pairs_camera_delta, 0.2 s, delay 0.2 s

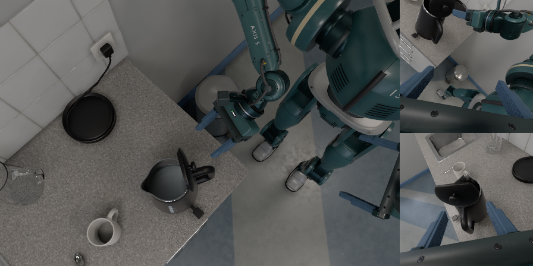R 21 17 827, -64 57 51, -46 -82 33, 69. L 312 69 676, -57 -27 78, 27 -95 -14, 110. Camera 1114, 0 -30 -95

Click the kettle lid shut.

R: position x=-3 y=+45 z=+12 rotation rx=+3.6 ry=-0.9 rz=+1.0 grip=-3 | L: position x=+0 y=+0 z=+0 rotation rx=+0.1 ry=+0.0 rz=+0.0
